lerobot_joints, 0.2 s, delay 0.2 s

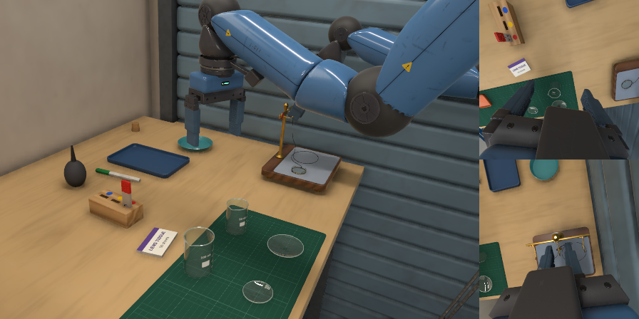R joints -20 22 83 2 -83 -4, 617 -12 161, 35 16 -92, 41 -91 0, 24. L joints 8 25 86 0 -111 -8, 570 288 181, 0 0 -100, 0 -100 0, 94. Torso joints 775. Base. Camera -2 736 470, 67 -61 -43, -65 -76 7
{"right_j1.pos": -20.1, "right_j2.pos": 22.3, "right_j3.pos": 83.2, "right_j4.pos": 1.6, "right_j5.pos": -82.7, "right_j6.pos": -3.9, "right_grip.pos": 25, "left_j1.pos": 8.4, "left_j2.pos": 24.7, "left_j3.pos": 86.4, "left_j4.pos": 0.0, "left_j5.pos": -111.1, "left_j6.pos": -8.4, "left_grip.pos": 100, "t1.pos": 774.9, "forward.pos": 0.0, "left.pos": 0.0, "turn_left.pos": 0.0}

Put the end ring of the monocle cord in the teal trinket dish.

{"right_j1.pos": -20.1, "right_j2.pos": 22.3, "right_j3.pos": 83.1, "right_j4.pos": 1.6, "right_j5.pos": -82.6, "right_j6.pos": -3.9, "right_grip.pos": 19, "left_j1.pos": 8.4, "left_j2.pos": 24.7, "left_j3.pos": 86.4, "left_j4.pos": 0.0, "left_j5.pos": -111.1, "left_j6.pos": -8.4, "left_grip.pos": 100, "t1.pos": 774.9, "forward.pos": 0.0, "left.pos": 0.0, "turn_left.pos": 0.0}
